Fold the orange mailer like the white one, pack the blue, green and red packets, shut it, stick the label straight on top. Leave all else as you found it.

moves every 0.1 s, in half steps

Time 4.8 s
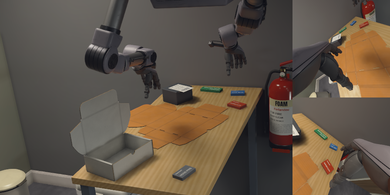C520 R586653742500600500541500591096t515488623i526605624m505606625r484606622l460602603e586572644 L490654698500600500459500409096t515512623i526395624m505394625r484394622l460398603e453588602

hold
L506494499500504500500t500497501i500503501m500504500r500504500l501503501
L518486498500510500500t500493501i499507501m500507500r501507500l501505503
L534472494500518498500t500490501i499510501m500510500r501510500l501507503
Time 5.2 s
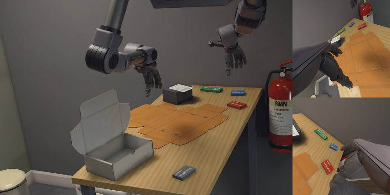C520 R586653742500600500541500591096t515488623i526605624m505606625r484606622l460602603e586572644 L492652698500600500455500411092t515507624i525401626m505399625r484399622l461402605e454588602

L552458493498526498500t500490500i499510500m500510500r501510500l501505503
L560450494498532498500t500495500i500503500m500505500r500505500l501505502
L566446493498536496500t500496500i500503500m500504500r500504500l501504502
L563448491498536496500t500492501i500503500
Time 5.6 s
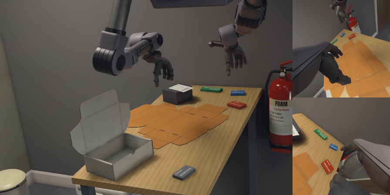C520 R586653742500600500541500591096t515488623i526605624m505606625r484606622l460602603e586572644 L505641696502600499434500424076t515498624i525408626m505407625r485408622l462408608e459590603

L563448491498534498500t500499500i500500499r500501500
L554456492498528498500t500499500i500499500
L538468496498520498500t500503500i500499500
L520482498498512498500i500501500
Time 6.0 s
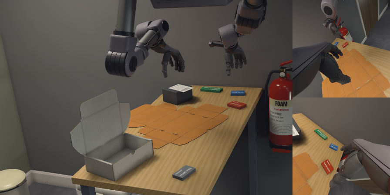C520 R586653742500600500541500591096t515488623i526605624m505606625r484606622l460602603e586572644 L515633694502600498422500438074t515497625i525408626m505408625r485408622l463409608e468594606

L508494499t500501500
hold
L500500500
hold
R502500500
R508500501504502498500
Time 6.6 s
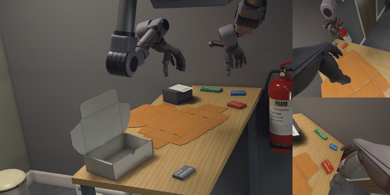C520 R586653742500600500541500591096t515488623i526605624m505606625r484606622l460602603e586572644 L516633694503600497421500439074t515498625i525409625m505408625r485408622l463409608e469595607

R519502504508506495500
R531502507514510495500
R545500509521512492500
R555498508527514489500
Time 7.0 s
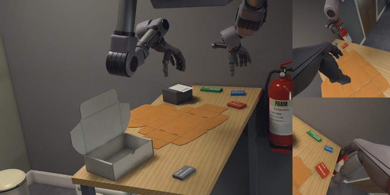C520 R592653744505599510546489588096t515488623i526605624m505606625r484606622l460602603e587575642 L516633694503600497421500439074t515498625i525409625m505408625r485408622l463409608e469595607

R559496508531512489500
R565490507535512488500
R567484503539510488500
R564478497543504489500
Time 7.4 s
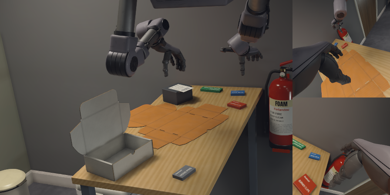C520 R606650746515593534552463577096t515488623i526605624m505606625r484606622l460602603e587580635 L516633694503600497421500439074t515498625i525409625m505408625r485408622l463409608e469595607

R559474490543498489500
R550474483541492492500
R538474474538484494500
R526474463532478499500
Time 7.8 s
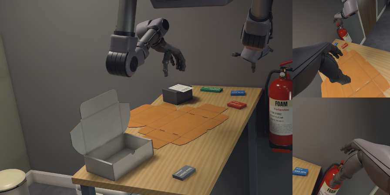C520 R617644744517577561544438565096t515488623i526605624m505606625r484606622l460602603e588587625 L516633694503600497421500439074t515498625i525409625m505408625r485408622l463409608e469595607

R517478454524472501500e498532438
R509484449516468502500e492526443
R500490444505468506500e494524442
R503498435495472509500
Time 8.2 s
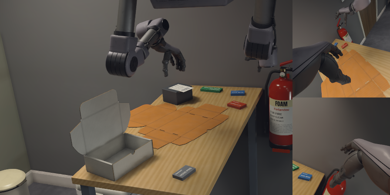C520 R619641734499569572531431566096t515488623i526605624m505606625r484606622l460602603e588594612 L516633694503600497421500439074t515498625i525409625m505408625r485408622l463409608e469595607

R507504431485476512500
R510512423475482513500
R516514418469490511500
R522516417467496509500
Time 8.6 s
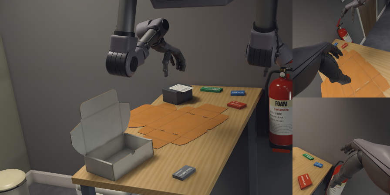C520 R620643717484579559526446580096t515488623i526605624m505606625r484606622l460602603e587597600 L516633694503600497421500439074t515498625i525409625m505408625r485408622l463409608e469595607

R529514414463504508500
R535512414462512506500
R537506416464518506500
R538502422468520503500
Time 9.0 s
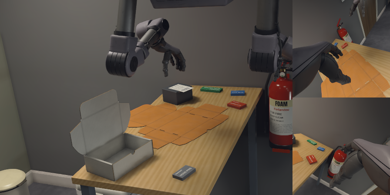C520 R627646697482591536534471589096t515488623i526605624m505606625r484606622l460602603e586599589 L516633694503600497421500439074t515498625i525409625m505408625r485408622l463409608e469595607

R537498432472522501500
R534494438476524501500
R531492447482522500500
R524492459486518497500
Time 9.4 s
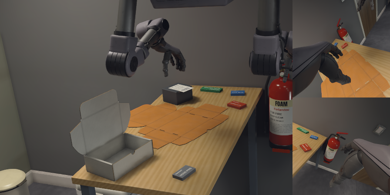C520 R635645682486596522549487586096t515488623i526605624m505606625r484606622l460602603e586599583 L516633694503600497421500439074t515498625i525409625m505408625r485408622l463409608e469595607

R519494468488514497500
R510494481494510499500
R505498491
R502500498
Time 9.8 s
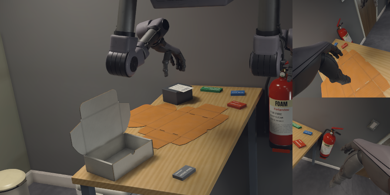C520 R638644677489598518556491582096t515488623i526605624m505606625r484606622l460602603e585599581 L516633694503600497421500439074t515498625i525409625m505408625r485408622l463409608e469595607

hold
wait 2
B500500501
B501498505
B503496510
